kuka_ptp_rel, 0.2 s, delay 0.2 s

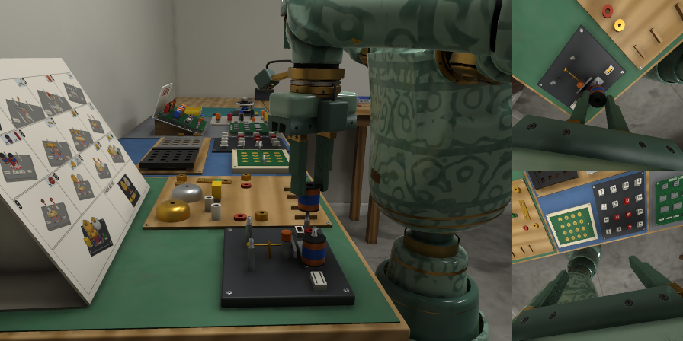R joints 131 58 -79 123 -110 144 -163, 332 -245 302, 0 0 -100, 0 -100 0, 110. L joints 114 82 -101 124 -123 112 -55, 384 376 103, 0 0 -100, -87 -50 0, 29. Torso joints 295. Base. Camera 488 893 266, -6 -96 -27, -100 6 1

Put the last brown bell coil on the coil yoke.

L: PTP_REL {A1 -1.15, A2 0.04, A3 -0.38, A4 0.00, A5 -0.16, A6 -1.66, A7 0.78}
L: GRIP(23.9)
